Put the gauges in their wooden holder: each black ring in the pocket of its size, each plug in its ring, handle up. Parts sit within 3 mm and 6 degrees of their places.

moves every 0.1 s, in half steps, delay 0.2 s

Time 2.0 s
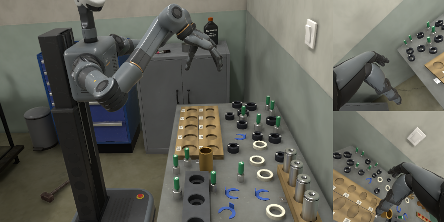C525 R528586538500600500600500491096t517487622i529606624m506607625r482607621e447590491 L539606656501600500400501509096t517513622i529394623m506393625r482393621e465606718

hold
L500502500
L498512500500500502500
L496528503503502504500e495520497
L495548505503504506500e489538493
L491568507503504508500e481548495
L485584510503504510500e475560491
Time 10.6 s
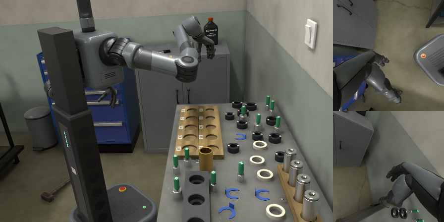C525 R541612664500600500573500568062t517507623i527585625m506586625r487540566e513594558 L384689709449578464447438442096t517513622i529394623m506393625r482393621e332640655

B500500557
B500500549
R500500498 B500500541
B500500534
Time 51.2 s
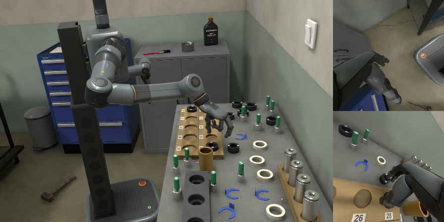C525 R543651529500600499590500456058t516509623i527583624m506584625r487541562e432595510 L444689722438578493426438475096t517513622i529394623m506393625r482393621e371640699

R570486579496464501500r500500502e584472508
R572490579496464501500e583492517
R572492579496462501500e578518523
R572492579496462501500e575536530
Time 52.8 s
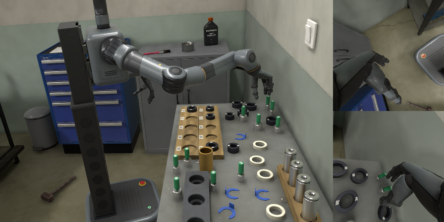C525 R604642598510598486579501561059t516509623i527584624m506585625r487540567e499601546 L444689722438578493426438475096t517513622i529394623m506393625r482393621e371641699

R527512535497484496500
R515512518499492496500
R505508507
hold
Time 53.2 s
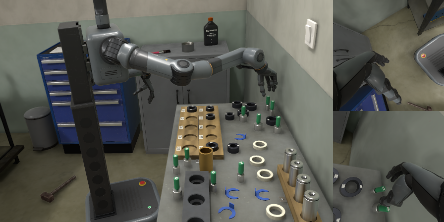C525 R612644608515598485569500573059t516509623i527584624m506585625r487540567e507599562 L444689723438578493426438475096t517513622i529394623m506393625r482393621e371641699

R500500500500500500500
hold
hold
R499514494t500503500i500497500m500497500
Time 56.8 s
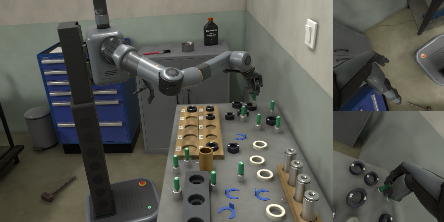C525 R592642600519598489557498582009t517532623i524558625m506556625r487541558e496601542 L444689722438578493426438475096t517513622i529394623m506393625r482393621e371640699

R395492468502478500500
R394492466500478502500
R395494468500478502500
R397498470502478502500e422414450
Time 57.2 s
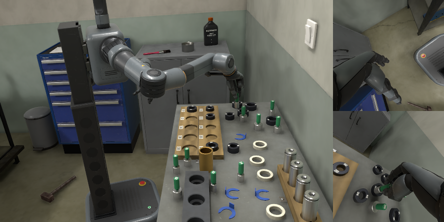C525 R569641594522597493542497591008t517533623i525558624m506556625r487542557e480595524 L445689722438578493426438475096t517513622i529394623m506393625r482393621e371640699

R401500471502480502500
R418502475502484502500
R434506479500486502500e468396502
R456508488500490502500e483418510
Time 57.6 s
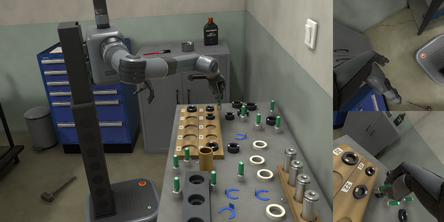C525 R548640587523597497528496596008t517533623i525558624m506556625r487542557e464577514 L444689722438578493426438475096t517513622i529394623m506393625r482393621e371640699

R473510496500494500500e488472504
R487508496e489506495
Re494504497
R500498498500500502500
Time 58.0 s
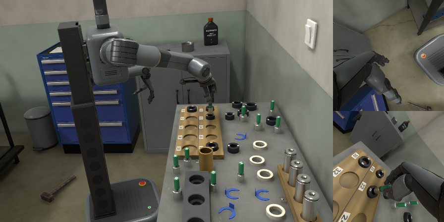C525 R539642586523597499522496597008t517533623i525558624m506556625r487542557e459562514 L445689723438578493426438475096t517513622i529394623m506393625r482393621e371641699

hold
hold
R500502500e497510496
R500506500502500500500e497518494
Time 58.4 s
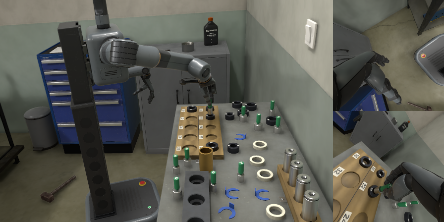C525 R539642585522598499522496597008t517533623i525558624m506556625r487542557e459562514 L444689723438578493426438475096t517513622i529394623m506393625r482393621e371641699

R500510500e497520494
R500512500t502524491i499487495r500501500e499518496
R500516502
R498518502
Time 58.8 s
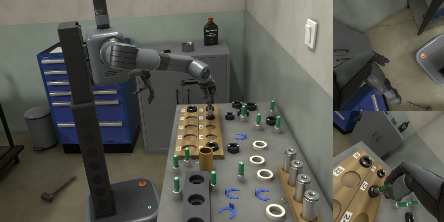C525 R539644585522598500522495597008t517533623i525558624m506556625r487542557e458565513 L444689722438578493426438475096t517513622i529394623m506393625r482393621e371641699

R498520500
R500524498
R502526498
R500526500
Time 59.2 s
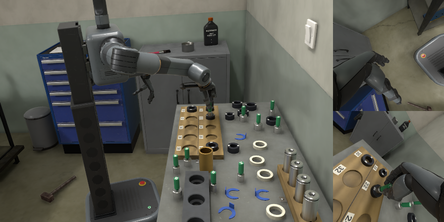C525 R539648585522597500522495597008t517532623i525558624m506556625r486543557e459568513 L444689723438578493426438475096t517513622i529394623m506393625r482393621e371641699

R498520500500500500500
R496516499
hold
R498516498
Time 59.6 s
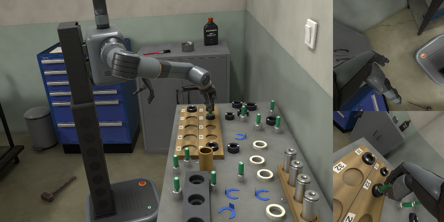C525 R540650585523597500522495597008t516533623i525558624m506556625r486543557e459572512 L444689723438578493425438475096t517513622i529394623m506393625r482393621e371641699

hold
hold
R497508496t502518494i499490497m500490496
R497502496t501506499i500497499m500496499
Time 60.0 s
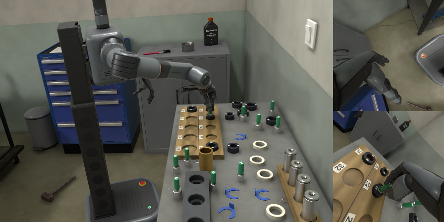C525 R539650586523597500522495597008t516533623i524558624m506556625r486543557e459573512 L444689722438578493425438475096t517513622i529394623m506393625r482393621e371641699

Rt500499500i500501500m500500499
R500500498t500499500m500501500
R498488498t500499500i500502500m500502500e503480504
R502474498t500498500i500502500m500502500e503466506
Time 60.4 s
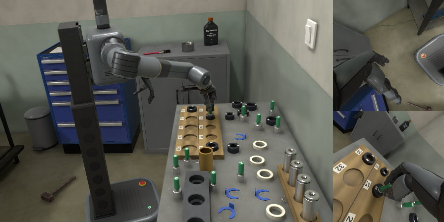C525 R539650585522597500522495597011t516531623i525559624m506557625r486543557e459572512 L444689723438578493426438475096t517513622i529394623m506393625r482393621e371641699

R512458502500502498500t500495500i501505500m500507499r500499501
R529452504t500490500i501511500m500514499r500499505
R551460505497504496500t501490500i501512500m500514499r500497507
R569472504497508494500t501494500m500509500r500498507
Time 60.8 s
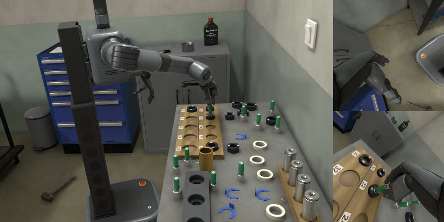C525 R541644585523597499523495597020t516527623i525563625m506563625r487542557e459566513 L444689723438578493426438475096t517513622i529394623m506393625r482393621e371640699

R584482507497510494500r500499505
R594490509497510492500
R599494513495510491500i500501500
R599500514495510491500r500500501
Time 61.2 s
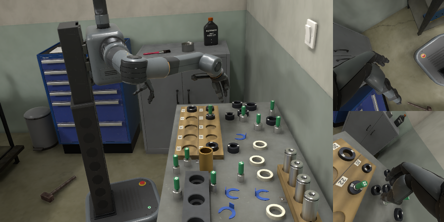C525 R557638586526596496528496596038t517519624i526574625m506574625r487540565e465578514 L444689722438578493426438475096t517513622i529394623m506393625r482393621e371640699

R601504512495512493500
R600506510495512491500
R600508508495510491500
R600510508495510491500
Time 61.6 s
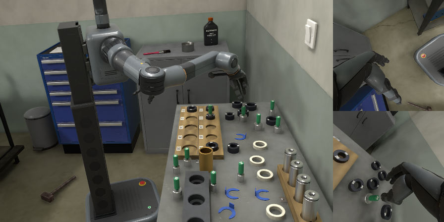C525 R579638589530595490536498593039t517519624i526575625m506574625r487540567e480592523 L444689722438578493426438475096t517513622i529394623m506393625r482393621e371640699

R596512509495510491500
R592514509497510490500
R582514507497510492500
R565516505497508494500
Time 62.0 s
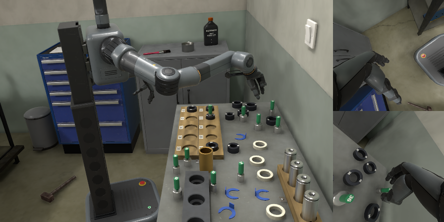C525 R600640591534593485542499591039t517519624i526575625m506574625r487540567e493598537 L444689722438578493426438475096t517513622i529394623m506393625r482393621e371640699

R547516502497506494500
R526514500
R512510496
R504504497
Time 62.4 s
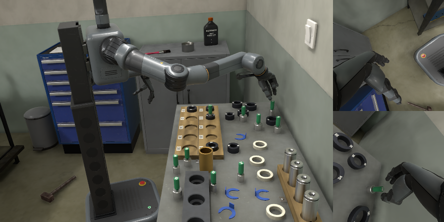C525 R613643593536591481546500589039t517519624i526575625m506574625r487540567e502600550 L445689723438578493426438475096t517513622i529394623m506393625r482393621e371640699

hold
hold
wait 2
R500500498
hold
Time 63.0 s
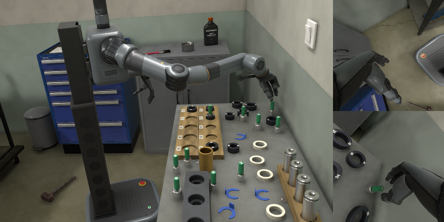C525 R614644593537591481547499588039t517519624i526575625m506574625r487540567e502600551 L444689722438578493426438475096t517513622i529394623m506393625r482393621e371640699

R500500498
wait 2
R500502500m500499500
R500514500t500505500i500495500m500495500
R500528500
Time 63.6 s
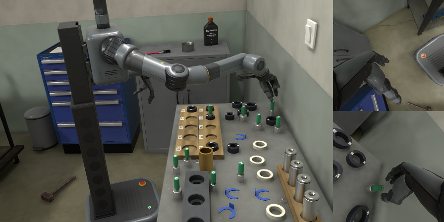C525 R614644592537591481547499588039t517519624i526575625m506574625r487540567e502600551 L444689722438578493426438475096t517513622i529394623m506393625r482393621e371640699

R500532500t500505500i500495500m500495500
R498530500t500504500i500495500m500495500
R498524500t500504500i500495500m500495500
R500516500t500504500i500495500m500495500
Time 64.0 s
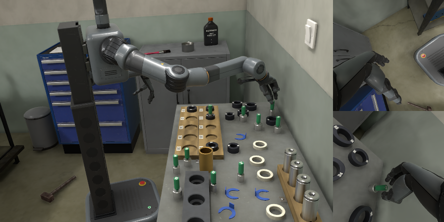C525 R614649592537591481547499588029t517524624i526570625m506569625r487540567e502602552 L444689722438578493426438475096t517513622i529394623m506393625r482393621e371640699

Rt500504500i500495500m500495500
R500502500t500504500i500495500m500495500
Rt500504500i500495500m500495500
Rt500504500i500495500m500495500
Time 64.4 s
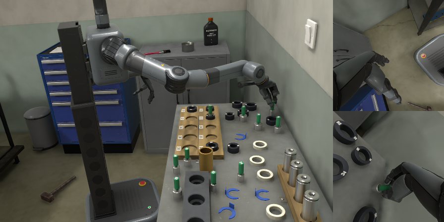C525 R614653592537591481547499588019t517528624i525564625m506563625r487540567e502603553 L444689722438578493426438475096t517513622i529394623m506393625r482393621e371640699

Rt500499500i500499500m500495500
Rt500506499i500497499m500497499
Rt501516495i499493497m500494496r500500498
Rt502524491i499490496m500491494r500500497
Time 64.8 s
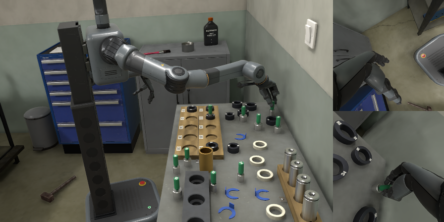C525 R614653592537591481547499588013t517530624i525560625m506558625r487540567e502603553 L444689722438578493426438475096t517513622i529394623m506393625r482393621e371640699

hold
R498496500t503522492i499488496m500489495r500500497
R498484500t503522492r500500497
R498466498500502500500m500488495
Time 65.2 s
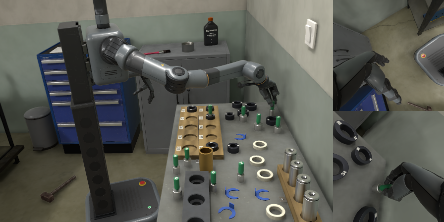C525 R614653592537591481547499588009t517533623i525559624m506558624r487540564e502603553 L444689722438578493426438475096t517513622i529394623m506393625r482393621e371640699

R488438489500510500500t503524491i499487495m500488494r500500497
R475420477500518498500
R461424463500526498500m500488494r500501497e469474436
R449438455500532500500
